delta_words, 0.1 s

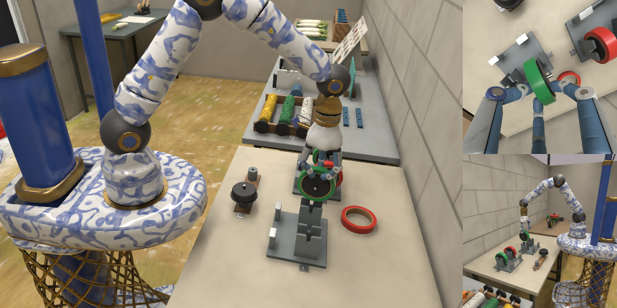R 232 526 731, 2 100 0, 97 -2 23, 24, tips 0 -18 144, 22 14 146, -16 6 143. Base. Camera 1505, 0 54 84, 100 -1 0

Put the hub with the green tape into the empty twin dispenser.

R right 2 down 5 near 4 tipaway 2 close 15t500507497i485490493m508499496
